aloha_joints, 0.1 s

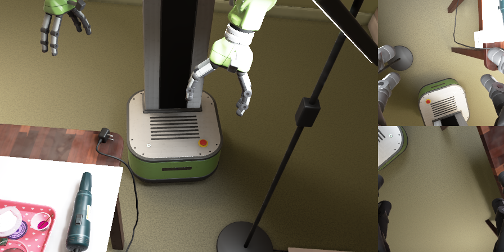R joints 55 -47 52 109 137 140 110, 256 -369 951, 19 4 -98, 81 -58 13, 126, tips 18 -74 147, 18 74 147, -18 74 147, -18 -74 147. L joints -15 24 20 83 60 -136 145, 611 16 1051, 27 -23 -93, -28 -95 15, 106, tips 18 61 147, 18 -60 147, -18 -60 147, -18 60 147. Torso joints 801. Camera 1229 -159 1712, -63 12 -77, 10 99 7
[-0.261, 0.412, 0.345, 1.444, 1.050, -2.371, 2.535, 0.84, 0.018, 0.061, 0.147, 0.018, -0.060, 0.147, -0.018, -0.060, 0.147, -0.018, 0.060, 0.147, 0.957, -0.821, 0.904, 1.903, 2.388, 2.439, 1.925, 1.00, 0.018, -0.074, 0.147, 0.018, 0.074, 0.147, -0.018, 0.074, 0.147, -0.018, -0.074, 0.147, 0.801]

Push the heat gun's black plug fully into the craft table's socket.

[-0.343, 0.419, 0.361, 1.431, 1.047, -2.433, 2.473, 0.72, 0.018, 0.056, 0.147, 0.018, -0.049, 0.147, -0.018, -0.049, 0.147, -0.018, 0.049, 0.147, 0.957, -0.821, 0.904, 1.902, 2.389, 2.440, 1.925, 1.00, 0.018, -0.074, 0.147, 0.018, 0.074, 0.147, -0.018, 0.074, 0.147, -0.018, -0.074, 0.147, 0.801]
